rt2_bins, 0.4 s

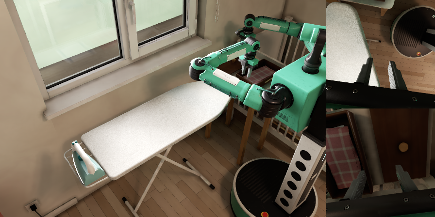R 678 -278 176, -1 -1 -100, 100 1 -1, 60. L 422 4 221, 0 0 -100, -100 0 0, 32. Base. Camera -525 1293 1356, 60 -42 -68, -59 -81 -3

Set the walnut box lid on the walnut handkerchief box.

0 174 131 122 128 128 128 115 128 128 128 128 128 128 180 128 128 128
